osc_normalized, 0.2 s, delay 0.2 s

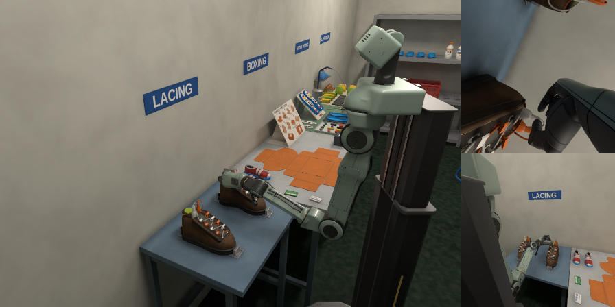R 543 -397 182, 4 -98 -20, 100 2 7, 9, tips 22 36 129, 23 76 130, 8 52 89, -13 48 79. Base. Camera 508 1066 1002, 2 -90 -43, -100 -2 -1

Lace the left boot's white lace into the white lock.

[-0.112, 0.088, 0.208, 0.081, 0.007, 0.002, 0.58, 0.000, -0.047, 0.012, -0.001, 0.045, 0.000, 0.000, 0.000, 0.000, 0.000, 0.000, 0.000, 0.000, 0.000, 0.000]
